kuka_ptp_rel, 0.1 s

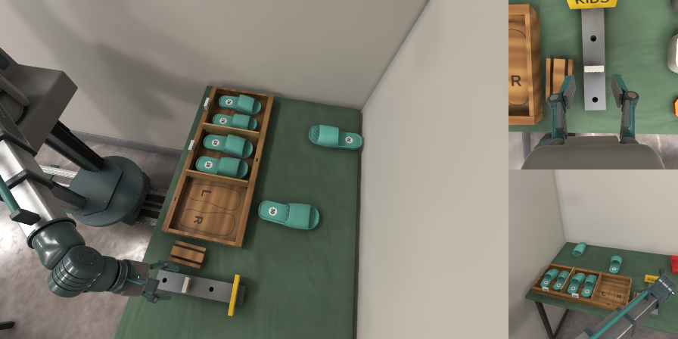R joints 34 91 107 111 20 -66 -40, 731 -377 98, 53 2 -85, 2 -100 -1, 56. Torso joints 588. Base. Camera 952 -342 810, -8 41 -91, 98 19 0

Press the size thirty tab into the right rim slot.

; hold
